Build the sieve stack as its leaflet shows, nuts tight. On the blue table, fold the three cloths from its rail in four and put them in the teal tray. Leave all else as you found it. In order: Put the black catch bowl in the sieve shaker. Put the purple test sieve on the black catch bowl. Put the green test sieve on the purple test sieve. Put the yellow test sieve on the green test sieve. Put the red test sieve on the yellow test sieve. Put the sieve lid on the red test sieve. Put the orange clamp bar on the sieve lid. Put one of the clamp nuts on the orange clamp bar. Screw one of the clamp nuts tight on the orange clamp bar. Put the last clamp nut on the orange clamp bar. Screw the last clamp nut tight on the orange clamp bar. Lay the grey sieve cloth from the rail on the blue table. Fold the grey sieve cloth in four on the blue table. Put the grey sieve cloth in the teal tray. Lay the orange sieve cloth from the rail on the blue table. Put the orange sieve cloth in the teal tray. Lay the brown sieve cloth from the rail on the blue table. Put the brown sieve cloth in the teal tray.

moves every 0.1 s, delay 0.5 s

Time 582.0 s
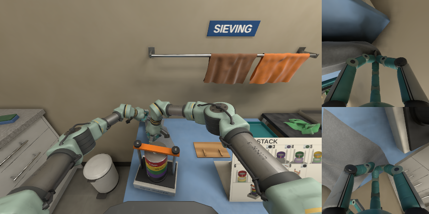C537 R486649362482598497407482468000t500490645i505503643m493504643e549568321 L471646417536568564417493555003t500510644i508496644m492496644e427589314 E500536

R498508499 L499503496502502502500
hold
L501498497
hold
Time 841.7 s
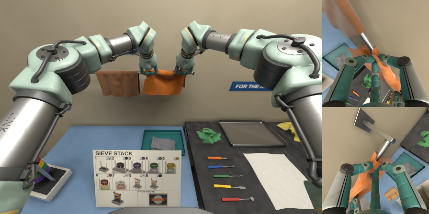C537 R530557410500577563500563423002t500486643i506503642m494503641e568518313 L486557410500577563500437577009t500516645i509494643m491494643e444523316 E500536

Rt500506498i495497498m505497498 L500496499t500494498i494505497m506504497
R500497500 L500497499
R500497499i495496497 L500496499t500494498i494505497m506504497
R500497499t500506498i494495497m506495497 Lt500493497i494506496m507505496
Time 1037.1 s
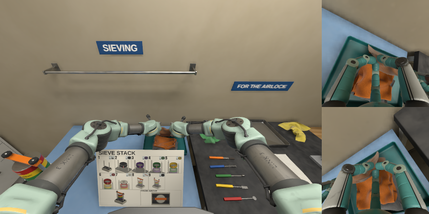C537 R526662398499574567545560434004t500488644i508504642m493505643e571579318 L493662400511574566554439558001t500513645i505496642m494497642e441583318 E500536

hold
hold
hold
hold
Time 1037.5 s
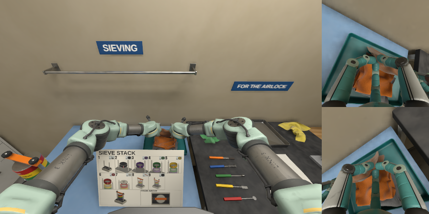C537 R526663396499575566545559433004t500488644i508504642m493505643e571579318 L493662398511575566554440559001t500513645i505496642m494497642e440583318 E500536

R500499497499500500500 L499499497499500500500
R499500495498500500500 L499500495497500500500
R499501493496500500500 L499501493496500501500e505496501
R499502492495500500500 L499502492495500501500
R499502490494500500500 L499503490494501501500
R500503489493500500500 L499504488492500501500
R500504487492500500500 L498504487491500501500
R500505487491500500500 L499504487491500500500
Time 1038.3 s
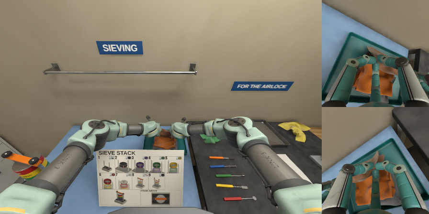C537 R526663395499576565545558432004t500488644i508504642m493505643e571579318 L493663397511576564554441560001t500513645i505496642m494497642e440582318 E500536

R499505487491500500500 L498504487491500500500
R499505487491500500500 L499505487491500500500
R499506487491500501500 L499505487491500501500
R500506487491500501500 L499506486491500501500
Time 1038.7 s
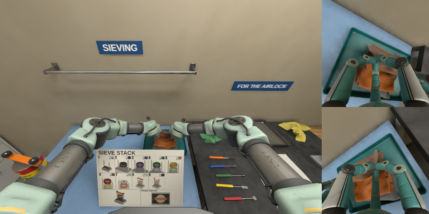C537 R526664392498581559545553428004t500488644i508504642m493505643e571578318 L492664394510581558555447565001t500513645i505496642m494497642e441580319 E500536

R500506486491500501500 L499506486491500501500
R500506486491500500500 L499507486492500501500
R499506487491500500500 L500506487492500501500
R499506488491500500500 L499506487492500501500
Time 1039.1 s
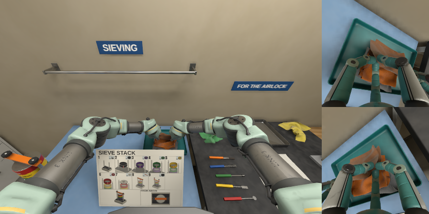C537 R526667388498587550545545423004t500488644i508504642m493505643e571577318 L492667390510587549555454570001t500512645i505496642m494497642e441580319 E500536

R499505489492500501500 L499505488492500500500
R499504489493500501500 L499504489492500500500
R500503490494500501500 L499503490493500500500
R500502492495500500500 L500501492494500501500
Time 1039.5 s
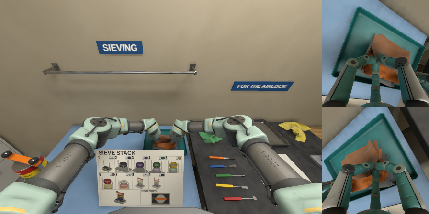C537 R525670384498592540544537418004t500488644i508504642m493505643e570578318 L492670386509591540555462574001t500512645i505496642m494497642e443581319 E500536

R500501493496500500500 L499501493496500501500
R499500495497500500500 L500500495497500500500
R500499496
hold
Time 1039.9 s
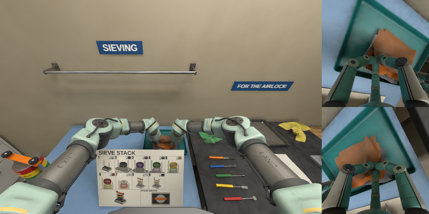C537 R525672380497595531544530415004t500488644i508504642m493505643e569579318 L492672382509595530556470578001t500512645i505496642m494497642e444582319 E500536

hold
hold
hold
hold
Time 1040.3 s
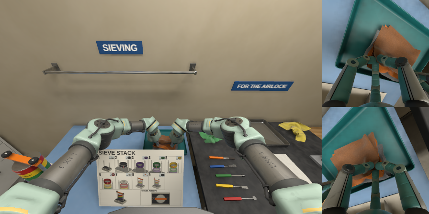C537 R525673379496596527544525414004t500488644i508503642m493505643e569579318 L492673381508596525556474579001t500512645i505496642m494497643e445582319 E500536

L499498497
R500498497 L499498496
hold
R500498496 L499498496t500487493
Rt500511495i487494493 Lt500491496i492505496m509505495
R500498496t500510495m512493492 L499497496t500499500i503499502m498498501
Rt500507497i492497496m508495495 Lt500505502i510495504m491494504
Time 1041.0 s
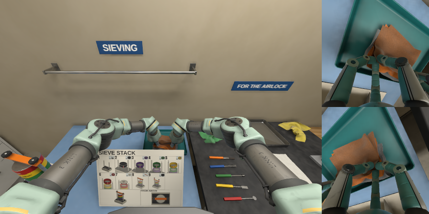C537 R525673378496596526544525414004t500488644i508503642m493505643e569579318 L492673380508596525556475579001t500512645i505496642m494497643e445582319 E500536

R500497496t500498500i502503501m497501501 L499497496t500507502i512494504m489493504
Rt500492502i509506504m490505503 Lt500509501i512494503m489493503
R501497497t500491502i511507504m489506503 L499497497t500504500i506497501m495497501
R501497497t500491502i511506503m489506503 L499497497t500505500i505497500m495497500
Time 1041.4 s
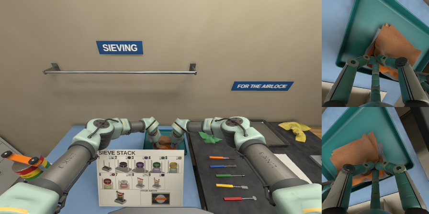C537 R525673378496596526544525414004t500488644i508504642m493505643e569579318 L491673380508596525556474579001t500513645i505496643m494497643e444582319 E500536

Ri506503501m494503501 L499496497
R500497497t500495500i505503500m495503500 Lt500505500i504498500m496497500
R501497498m497502500 L499496497i503498500m497498500
R501496497t500495500i505503500m496503500 Lt500505500i505497500m496498500
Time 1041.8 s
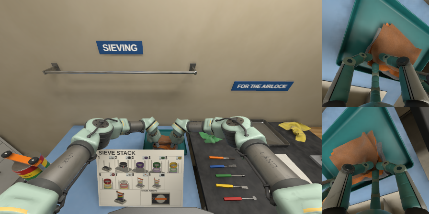C537 R525673377496596526544525414015t500483645i513507645m487507645e570579318 L491673379508596525556475579024t500520647i517490647m483490647e444582319 E500536

Rm496502500 L499496497
R500496497t500495500i505503500m495503500 L499496497t500505500i505497500m495498500
R500496498
R501495498t500496500i504502500m496502500 L498495498t500504500i503498500m496497500
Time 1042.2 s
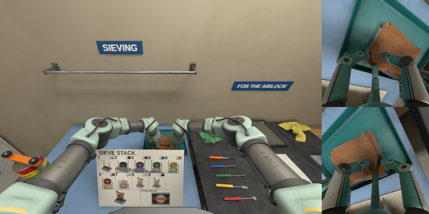C537 R525672377496596526544525414033t500475646i521512646m479512646e570578318 L491672379508596525556475579034t500525647i521488647m479487647e443581319 E500536

R501494498t500496500i504502500m496502500 L498494498t500503500i503498500m497498500
R501492498 L498492498t500503500i503498500m497498500
R501491498t500496500i503502500m497502500 L499491497t500503500i503498500m497498500
R501489497 L498489497t500503500i503499500m497498500
